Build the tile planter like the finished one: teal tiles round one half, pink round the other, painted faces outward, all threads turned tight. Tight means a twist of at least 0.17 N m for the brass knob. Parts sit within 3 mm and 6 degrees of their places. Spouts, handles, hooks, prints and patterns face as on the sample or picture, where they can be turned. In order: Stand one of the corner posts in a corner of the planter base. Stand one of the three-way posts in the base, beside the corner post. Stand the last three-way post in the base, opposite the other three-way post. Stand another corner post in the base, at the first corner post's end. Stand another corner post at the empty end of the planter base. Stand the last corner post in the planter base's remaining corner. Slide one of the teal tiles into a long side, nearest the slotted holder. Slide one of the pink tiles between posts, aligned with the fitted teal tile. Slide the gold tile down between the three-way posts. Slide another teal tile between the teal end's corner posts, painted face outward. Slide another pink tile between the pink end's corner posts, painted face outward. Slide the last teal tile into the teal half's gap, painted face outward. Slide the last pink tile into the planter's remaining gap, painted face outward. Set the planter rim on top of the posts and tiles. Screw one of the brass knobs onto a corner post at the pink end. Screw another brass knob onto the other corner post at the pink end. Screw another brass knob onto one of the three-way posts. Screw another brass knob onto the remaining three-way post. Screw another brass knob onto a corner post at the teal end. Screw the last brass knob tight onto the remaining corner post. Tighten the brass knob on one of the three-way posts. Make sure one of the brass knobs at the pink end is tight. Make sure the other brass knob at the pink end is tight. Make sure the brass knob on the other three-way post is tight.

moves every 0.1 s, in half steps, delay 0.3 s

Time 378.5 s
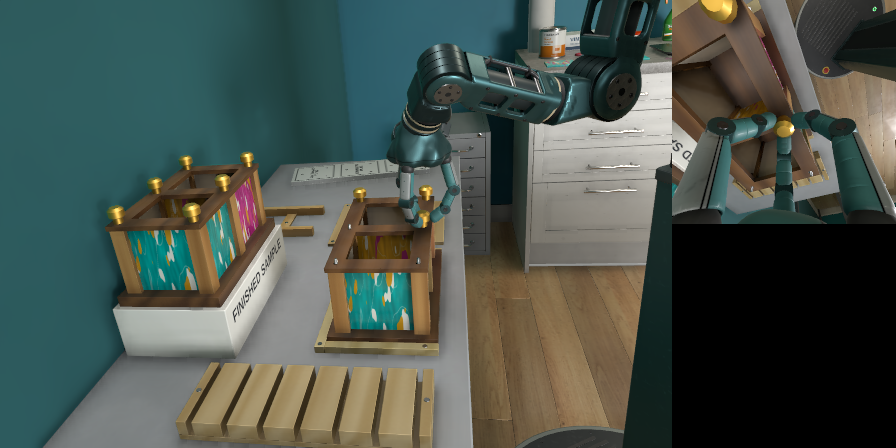C524 R524589457500600500536500407021t500480650i517510650m484509651e593545460

R500500500500382502500t500505499i493496497m509495496
R500500500500398502500t500514494i482490490m520489489
R498498500500476502500t500521489i474485483m527485482
R500498500498560502500t500518490i477487485
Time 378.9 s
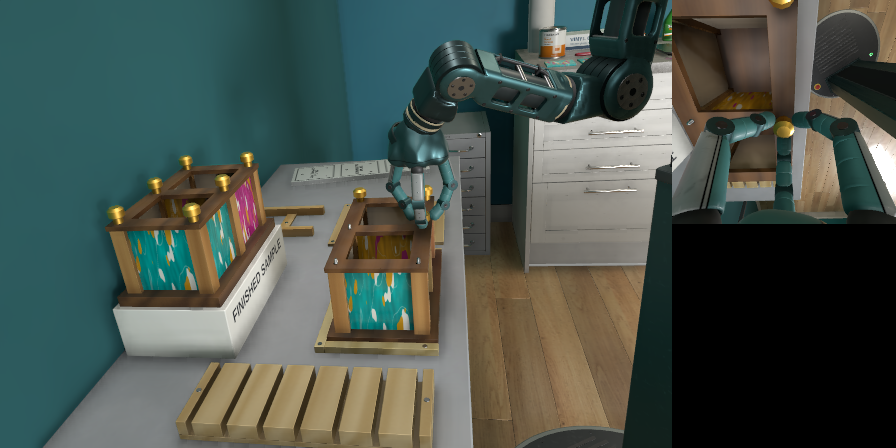C524 R525589457501600500581499442024t500479651i518510651m483510651e600546463

R498498500498606502500t500515492i481489488m521488486
R498498500500618500500t500509496i488493494m513492493
R498498500502618500500t500503499i496498498m505497498
R500498502502602500500t500499500i501500500m499500500
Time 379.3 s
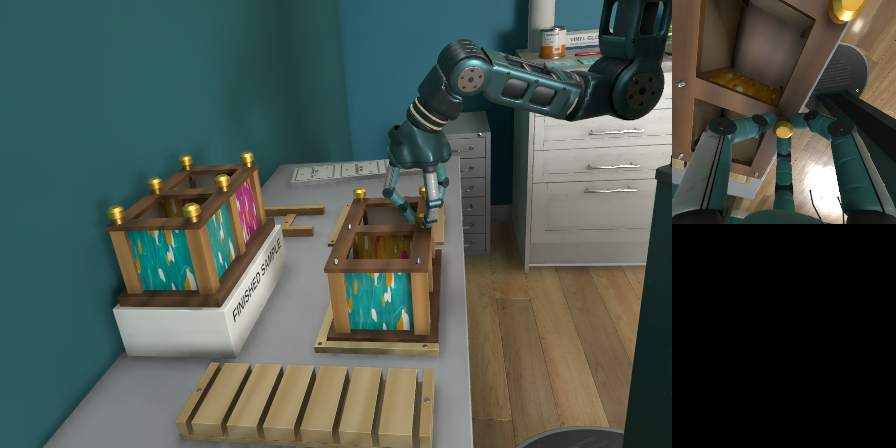C524 R525589457501600500592499461019t500481650i515509650m486508651e603547464

R500498502500524500500t500499500
R500500502500440500500i500500499m500500499
R502500500500392500500
R502500500500382500500t500497501i502501501m498501501
